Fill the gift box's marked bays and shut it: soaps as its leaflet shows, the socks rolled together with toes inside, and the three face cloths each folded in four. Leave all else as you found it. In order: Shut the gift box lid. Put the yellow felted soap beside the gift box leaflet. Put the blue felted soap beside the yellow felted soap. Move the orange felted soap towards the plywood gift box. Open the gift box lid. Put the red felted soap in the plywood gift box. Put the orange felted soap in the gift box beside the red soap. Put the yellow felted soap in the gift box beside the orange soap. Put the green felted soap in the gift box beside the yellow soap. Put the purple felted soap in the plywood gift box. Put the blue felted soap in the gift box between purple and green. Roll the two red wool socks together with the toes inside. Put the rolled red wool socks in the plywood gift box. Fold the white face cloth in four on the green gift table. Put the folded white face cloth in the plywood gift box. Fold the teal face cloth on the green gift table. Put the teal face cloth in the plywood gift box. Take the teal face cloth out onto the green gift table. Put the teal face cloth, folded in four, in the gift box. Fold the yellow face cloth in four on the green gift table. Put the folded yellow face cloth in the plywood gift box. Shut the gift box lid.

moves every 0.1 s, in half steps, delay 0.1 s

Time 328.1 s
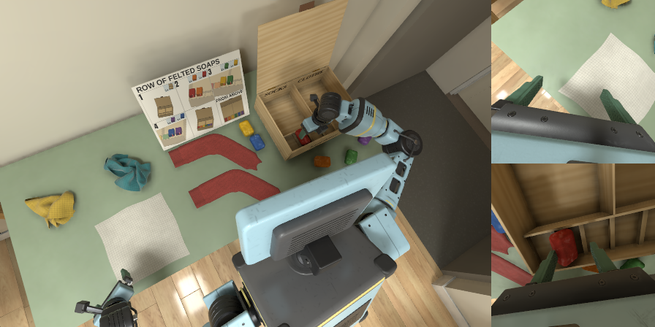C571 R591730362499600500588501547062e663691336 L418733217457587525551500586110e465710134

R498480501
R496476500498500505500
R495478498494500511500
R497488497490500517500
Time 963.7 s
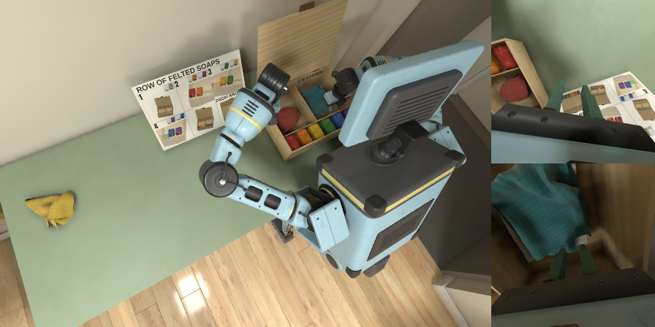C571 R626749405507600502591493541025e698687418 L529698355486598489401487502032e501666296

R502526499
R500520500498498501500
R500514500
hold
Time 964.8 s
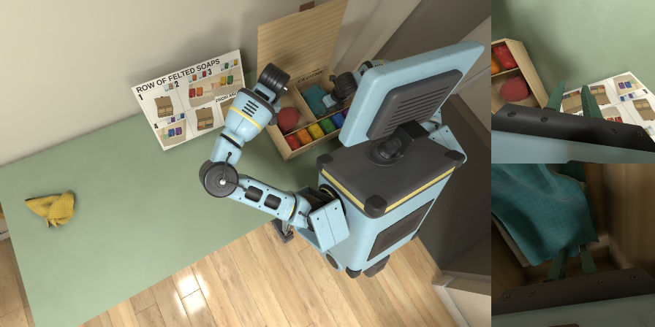C571 R626754405504600502590495544025e699690418 L529698355486598489401487502032e501666296

R500506500501500497497
hold
R503504501499500498497
hold
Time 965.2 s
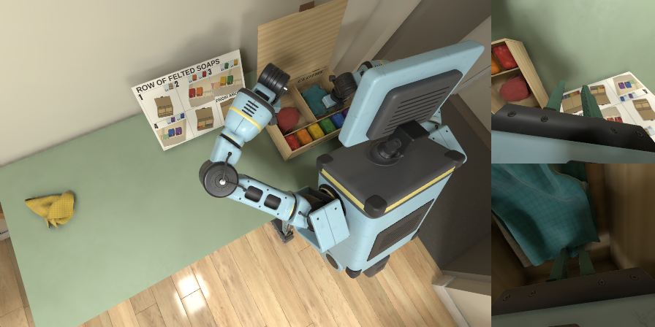C571 R626754405504600502590495544017e699690418 L529698355486598489401487502032e501666296

R503506501500500500497
hold
R503504501499500498497
hold
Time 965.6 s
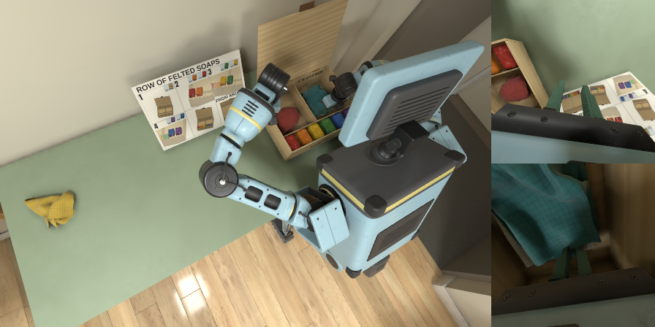C571 R626755405503600502590496544011e699690418 L529698355486598489401487502032e501666296

R503504501501500497497
Re496492500
R500504500499500498497
hold
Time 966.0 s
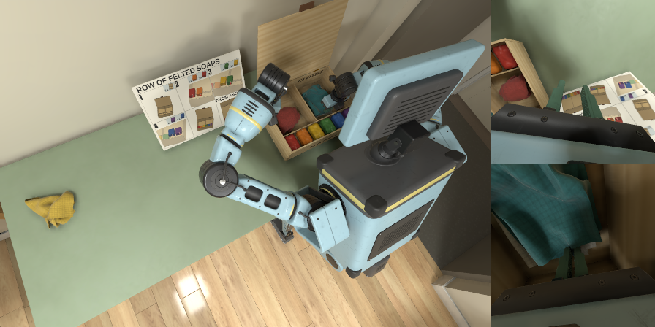C571 R626754405504600502590495544007e699690418 L529698355486598489401487502032e501665296

hold
R503504501
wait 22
R503500501501500497500
R503494501502500495500
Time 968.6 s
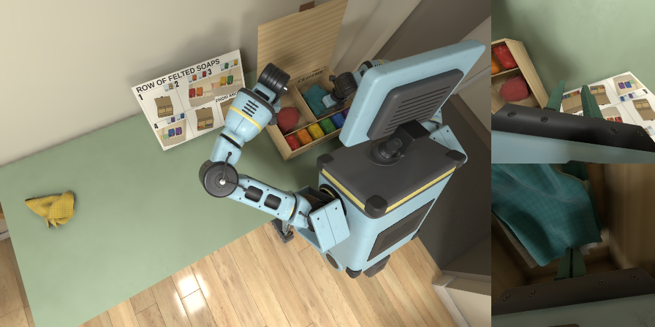C571 R626755405504600502590495544002e699689418 L529698355486598489401487502032e501665296

R501490502503498492500
R502486504505496491500
R503486507505494491500
R507490512505492491500
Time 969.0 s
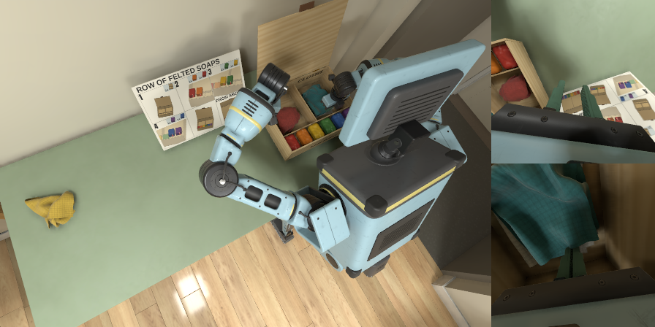C571 R627752406510599505588489546002e696688418 L529698355486598489401487502032e501665296

R509494516505492491500
R510496518505492491500
R509498516505492491500
R509498516505492491500
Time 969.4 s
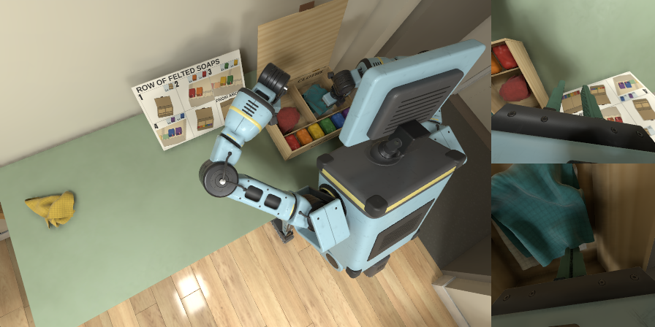C571 R629751409516598509584482551002e695686418 L529698355486598489401487502032e501665296

R510500518503492492500
R510500518504492494500
R508500514504494494500
R504500509
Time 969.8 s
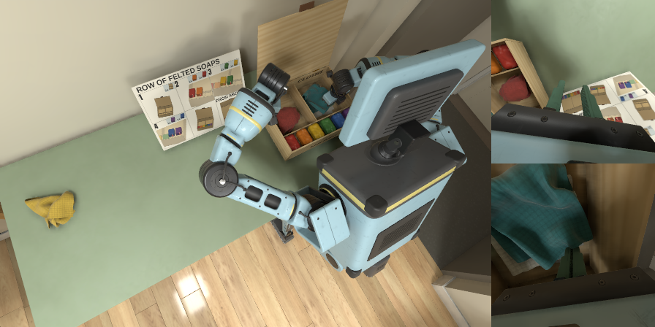C571 R630751412520597513580476554002e694685418 L529698355486598489401487502032e501665296

hold
R500500500500498500500
hold
R500500500
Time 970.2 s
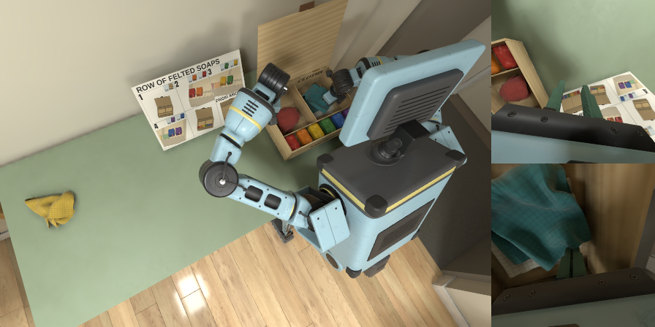C571 R631751413522597514579474556002e694685418 L529698355486598489401487502032e501665296

R500498500
R496484502501496502500
R490468502500492504500
R486454504500488506500
R483446505501484508500e508468494
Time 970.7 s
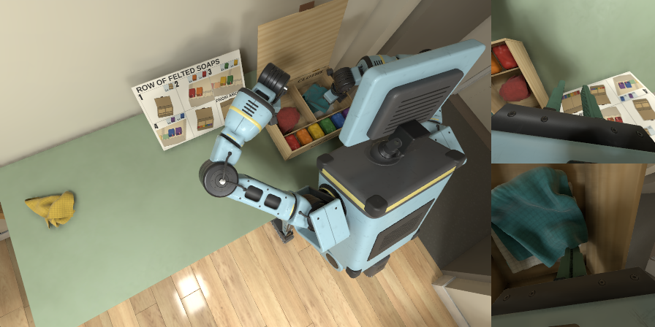C571 R630747414519597515578476558002e695684418 L529698355486598489401487502032e501665296

R481440506502482510500
R482440503499482509500
R480440504499480509500
R481440506499478509500
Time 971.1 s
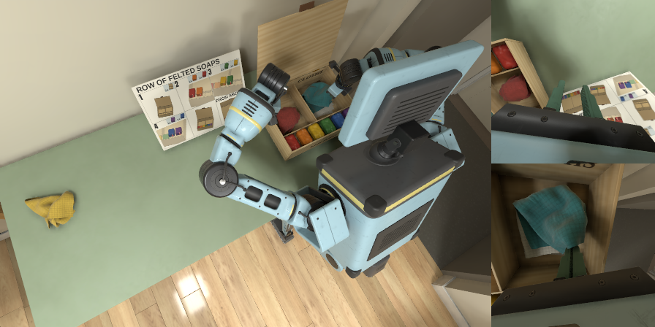C571 R626734415511598517571480568002e696677417 L529698355487598489401487502032e501666296

R479440507499478509500
R479440507499478509500
R479440507502478510500e506476493
R482442503499478509500e506478493
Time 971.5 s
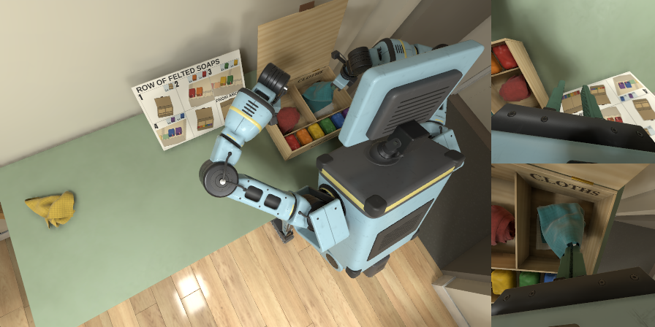C571 R622721416501598518559485579002e697673415 L529698355486598489401487502032e501666296

R484440503499476509500e506480493
R487440501499476509500e506482493
R490436502504480509500e506482493
R494438500507482506500e503478492
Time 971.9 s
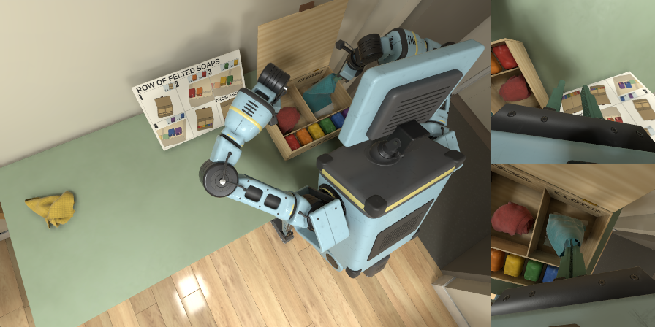C571 R618707417491598518545488588002e699668414 L529698355486598489401487502032e501666296

R494438500507482506500e502476490
R493438499507482506500 L500500500
R496438500507482506500
R496438500507482506500
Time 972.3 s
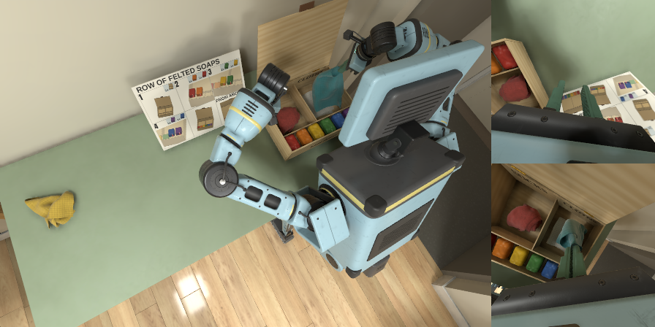C571 R617693417483596521533485593002e699664412 L529698355487598489401487502032e501666296

R496436500507482506500
R495436498507482506500
R496438500508482508500e502476488
R496438500508482508500e503476488
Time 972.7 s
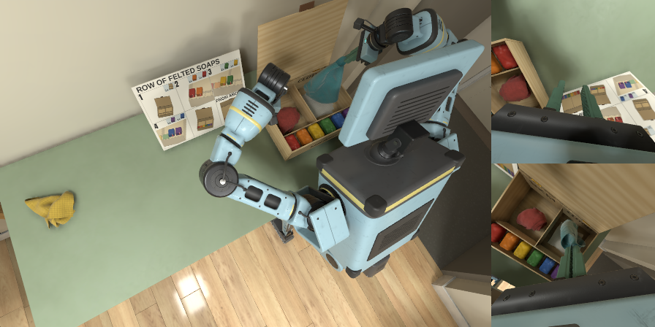C571 R616679416476594523520481596002e699660410 L529698355486598489401487502032e501666296

R497438497508484510500
R498438494510486513500
R499436492511488515500
R501438491509488516500
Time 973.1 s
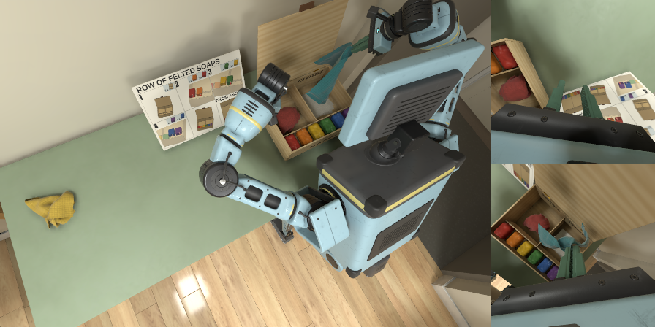C571 R615665416466590526510476597002e700655408 L529698355486598489401487502032e501666296

R501452491507490512500
R501468493506494508500
R500484496
R500496500
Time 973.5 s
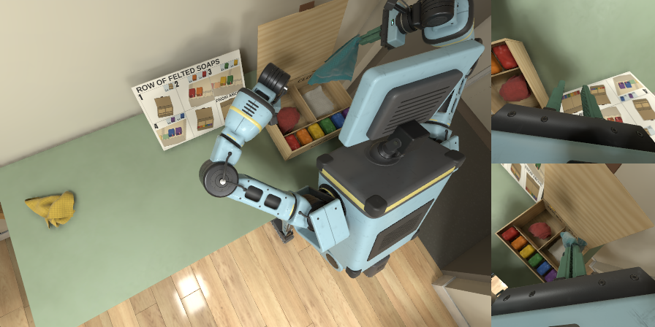C571 R615655414457586528506471596002e701653406 L529698355486598489401487502032e501666296

hold
hold
hold
hold
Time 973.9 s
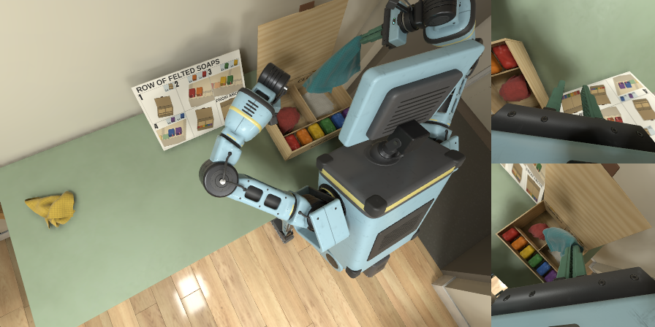C571 R615654414456585529505471595002e701653406 L529698355486598489401487502032e501666296

hold
hold
hold
hold
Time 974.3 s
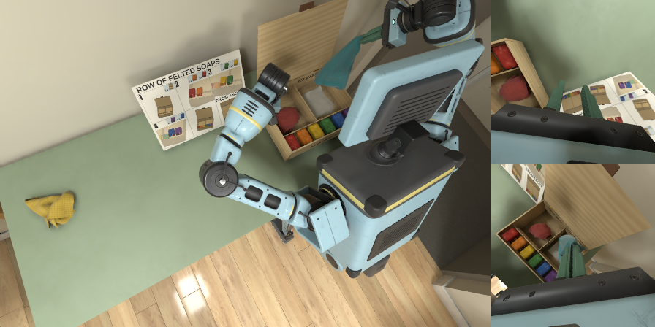C571 R615654414456585529505471595002e701653406 L529698355486598489401487502032e501666296

hold
hold
hold
hold
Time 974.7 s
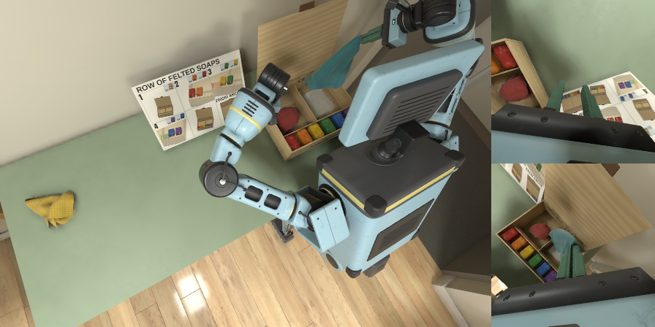C571 R615654413456585529505471595002e701653406 L529698355486598489401487502032e501666296

hold
hold
hold
hold
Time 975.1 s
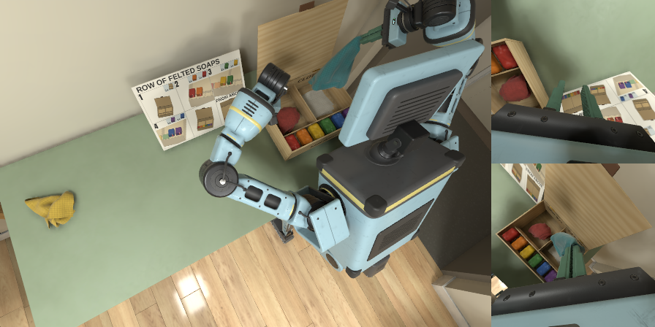C571 R615654413456585529505471595002e701653406 L529698355486598489401487502032e501666296

hold
hold
hold
hold
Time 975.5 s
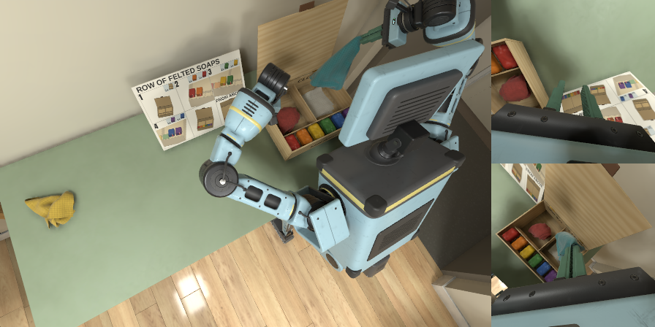C571 R615654413456585529505471595002e701653406 L529698355486598489401487502032e501666296

hold
hold
hold
hold
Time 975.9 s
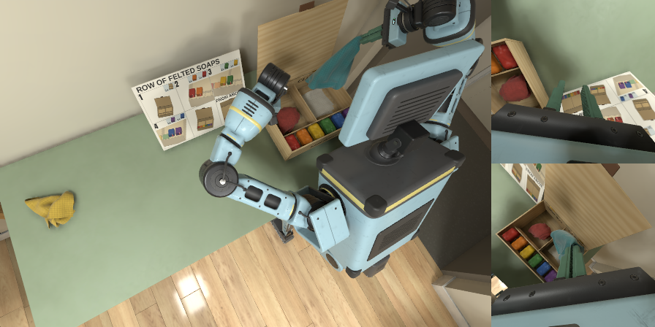C571 R615654413456585529505471595002e701653406 L529698355486598489401487502032e501666296

hold
hold
hold
hold
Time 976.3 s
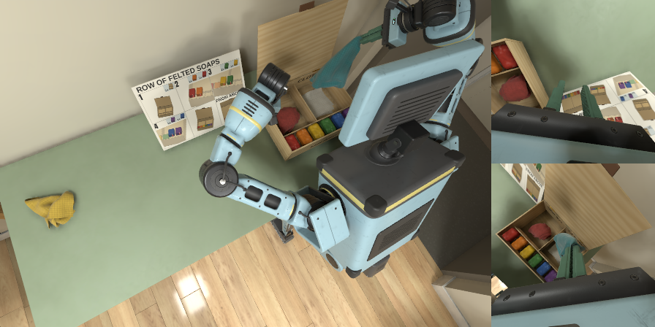C571 R615654413456585529505471595002e701653406 L529698355486598489401487502032e501666296

hold
hold
hold
hold
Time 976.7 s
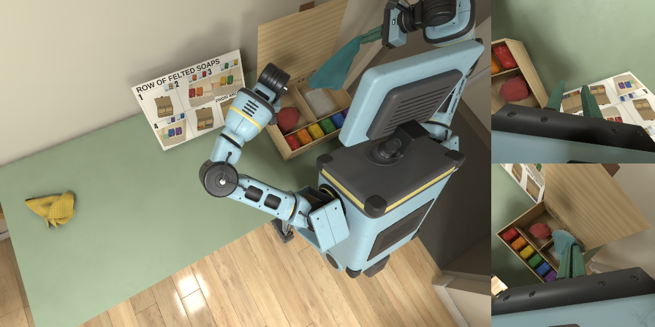C571 R615654413456585529505471595002e701653406 L529698355486598489401487502032e501666296

hold
hold
hold
hold
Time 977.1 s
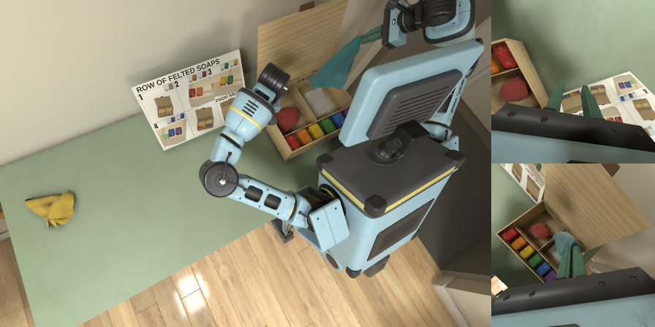C571 R615654414456585529505471595002e701653406 L529698355486598489401487502032e501666296

hold
hold
hold
hold
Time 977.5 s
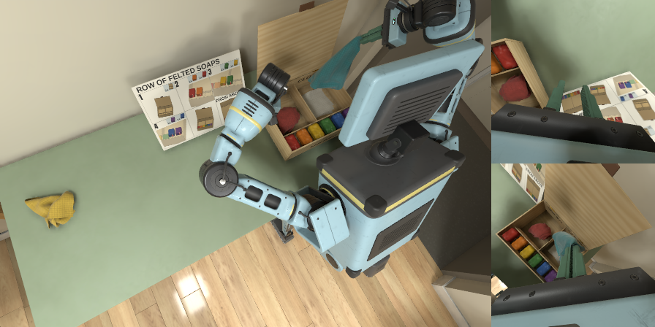C571 R615654413456585529505471595002e701653406 L529698355486598489401487502032e501666296

hold
hold
hold
hold
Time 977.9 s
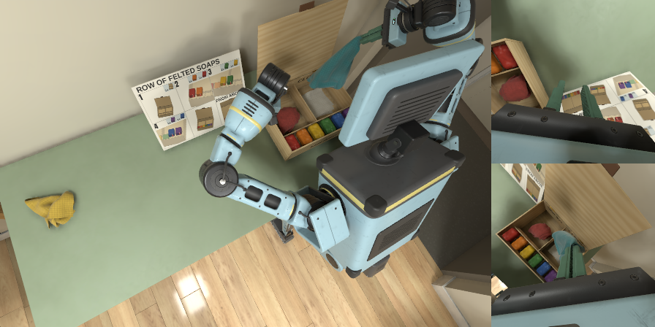C571 R615654413456585529505471595002e701653406 L529698355486598489401487502032e501666296

hold
hold
hold
hold
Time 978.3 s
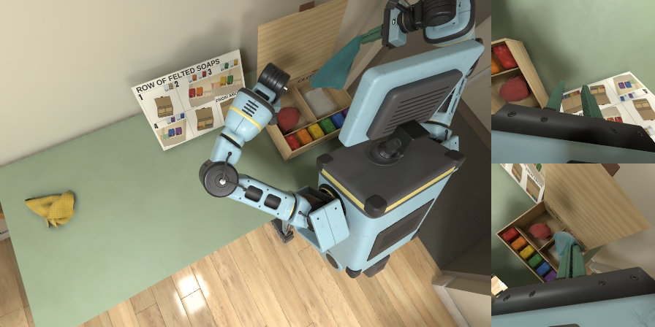C571 R615654413456585529505471595002e701653406 L529698355486598489401487502032e501666296

hold
hold
hold
hold
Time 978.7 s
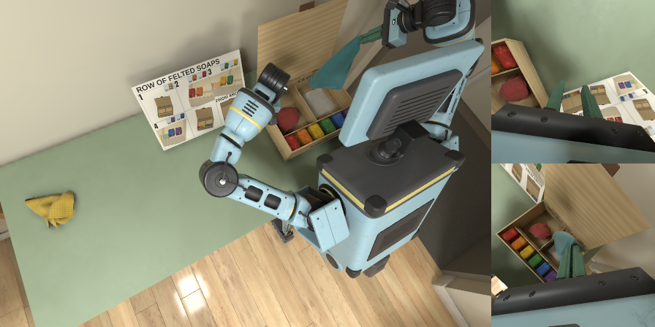C571 R615654413456585529505471595002e701653406 L529698355486598489401487502032e501666296

hold
hold
hold
hold
